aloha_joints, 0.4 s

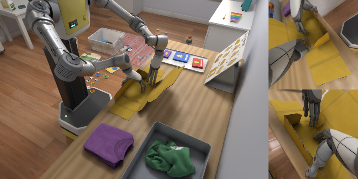R joints 64 39 -95 109 36 -60 78, 555 -38 788, -20 -8 -98, 89 40 -21, 104, tips 8 -20 128, 26 112 133, 6 116 131, -11 115 131. L joints 41 32 -43 92 61 -86 -35, 620 162 805, -3 34 -94, -9 94 34, 40, tips 30 -104 101, 29 -155 104, 5 -166 110, -18 -156 106. Torso joints 748. Base. Camera 1020 -849 1633, -36 64 -68, 87 49 0
[0.721, 0.554, -0.746, 1.603, 1.071, -1.494, -0.609, 0.38, 0.030, -0.104, 0.101, 0.029, -0.155, 0.104, 0.005, -0.166, 0.110, -0.018, -0.156, 0.106, 1.113, 0.674, -1.658, 1.903, 0.623, -1.039, 1.366, 1.00, 0.008, -0.020, 0.128, 0.026, 0.112, 0.133, 0.006, 0.116, 0.131, -0.011, 0.115, 0.131, 0.748, 0.000, 0.000, 0.000]

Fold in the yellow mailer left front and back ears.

[0.766, 0.572, -0.734, 1.565, 1.134, -1.520, -0.699, 0.38, 0.030, -0.105, 0.101, 0.030, -0.155, 0.105, 0.005, -0.166, 0.110, -0.019, -0.158, 0.104, 1.126, 0.652, -1.672, 1.861, 0.707, -1.038, 1.332, 1.00, 0.008, -0.019, 0.128, 0.025, 0.119, 0.131, 0.006, 0.119, 0.132, -0.011, 0.115, 0.131, 0.747, 0.000, 0.000, 0.000]
